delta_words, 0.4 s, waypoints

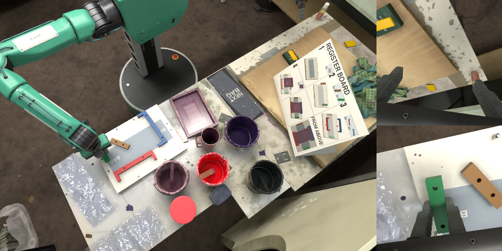R -363 998 267, 1 100 0, 84 -1 54, 21. L 549 846 947, 42 91 -4, 12 -1 99, 110. Base. Camera 1056, 1 93 37, 100 -1 0

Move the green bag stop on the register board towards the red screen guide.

R right 32 up 2 near 30 ccw 1 close 21 L right 1 down 1 tipaway 0 B500500500
